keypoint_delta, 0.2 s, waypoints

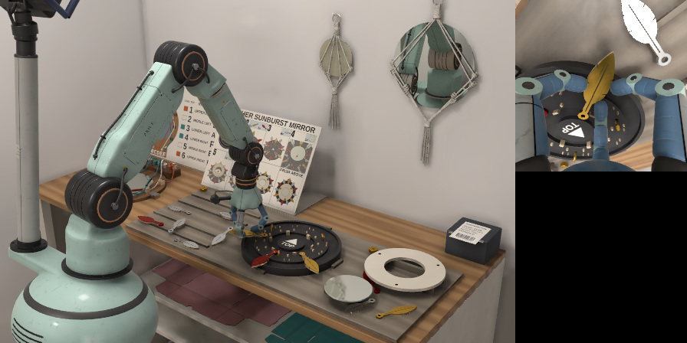R -49 891 1699, -3 100 0, 30 1 95, 30, tips 0 -27 134, 17 11 132, -19 10 132. Base. Camera 950, -1 38 92, 100 2 0

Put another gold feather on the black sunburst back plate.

R499504500505500514496500485t500510494i499492498m502495498 B500500500
